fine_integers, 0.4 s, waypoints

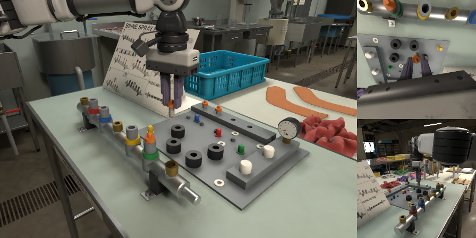R 658 4 137, 0 0 -100, -13 99 0, 20. Base. Camera 262 -335 351, 70 56 -45, 63 -78 1
65760,391,13739,2004,-31350,-65,1972,0,0,0

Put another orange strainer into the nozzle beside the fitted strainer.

56787,2856,15747,1994,-31259,-68,1379,4,-3,0
